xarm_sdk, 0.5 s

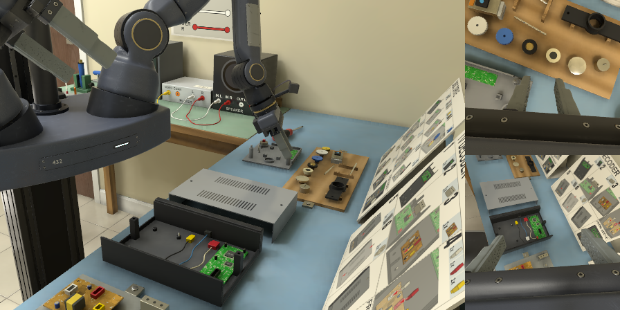R 415 -130 363, 24 70 -67, 95 -3 31, 110. L 327 461 66, 42 29 -86, 56 -83 -1, 35. Base. Camera 883 -364 454, -62 68 -38, 73 69 4
right.set_servo_cartesian([415.4, -130.0, 363.2, 155.5, -42.5, 105.2])
right.set_gripper_position(850)
left.set_servo_cartesian([326.6, 460.6, 66.5, -179.6, -30.6, 33.9])
left.set_gripper_position(268)
base.move(0.0, 0.0, 0.0)

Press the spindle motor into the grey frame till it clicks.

right.set_servo_cartesian([415.7, -130.1, 363.1, 155.6, -42.6, 105.2])
left.set_servo_cartesian([419.8, 398.3, 59.0, -180.0, -31.1, 14.5])
